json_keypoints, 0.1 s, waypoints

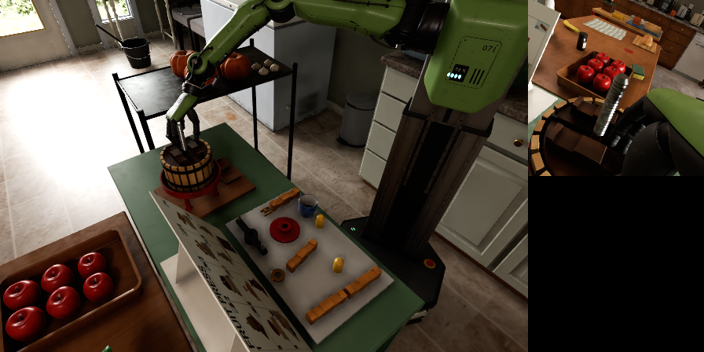R 458 -635 202, 11 20 -97, 95 -32 4, 33, tips 15 23 124, 24 71 126, 6 71 125, -10 40 65. Base. Camera 973 -13 771, -61 -41 -68, -55 84 -2
{"arm": {"points": [444.3, -659.9, 319.0, 432.8, -627.1, 201.1, 483.2, -643.8, 203.5], "thumb": [14.8, 22.6, 124.4], "index": [23.5, 70.5, 125.8], "middle": [6.1, 70.8, 125.2], "ring": [-10.1, 40.3, 64.8]}, "base": [0.0, 0.0, 0.000]}

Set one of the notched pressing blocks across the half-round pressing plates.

{"arm": {"points": [444.3, -659.6, 333.4, 432.6, -626.7, 215.5, 483.4, -643.7, 217.9], "thumb": [14.8, 22.7, 124.5], "index": [23.5, 70.6, 125.8], "middle": [6.1, 71.4, 125.3], "ring": [-10.1, 40.4, 65.3]}}
